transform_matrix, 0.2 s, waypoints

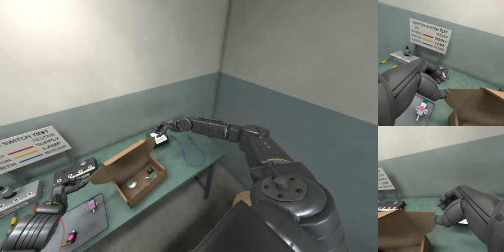R 636 -228 1021, 19 76 -62, 98 -20 5, 22, tips 12 22 105, 18 56 105, 3 57 105, -10 57 102, -23 59 91. L 570 130 1021, 47 -66 -59, -81 -59 0, 22, tips 12 -22 105, 17 -56 105, 4 -57 105, -10 -57 102, -23 -59 92. Base. Camera 122 -53 1504, 61 -47 -64, -61 -79 0
right matrix: 0.090 0.978 0.189 0.636 0.619 -0.204 0.758 -0.228 0.780 0.049 -0.624 1.021; gripper: 0.022; thumb: 0.012 0.022 0.105; index: 0.018 0.056 0.105; middle: 0.003 0.057 0.105; ring: -0.010 0.057 0.102; little: -0.023 0.059 0.091
left matrix: 0.348 -0.809 0.473 0.570 -0.474 -0.587 -0.656 0.130 0.808 0.004 -0.589 1.021; gripper: 0.022; thumb: 0.012 -0.022 0.105; index: 0.017 -0.056 0.105; middle: 0.004 -0.057 0.105; ring: -0.010 -0.057 0.102; little: -0.023 -0.059 0.092
base: 0.000 0.000 0.000

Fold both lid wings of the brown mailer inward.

right matrix: 0.138 0.971 0.194 0.640 0.573 -0.238 0.784 -0.226 0.808 0.003 -0.590 1.020; index: 0.018 0.057 0.105; middle: 0.003 0.056 0.105
left matrix: 0.348 -0.809 0.473 0.570 -0.474 -0.587 -0.656 0.130 0.809 0.004 -0.588 1.022; middle: 0.004 -0.057 0.106
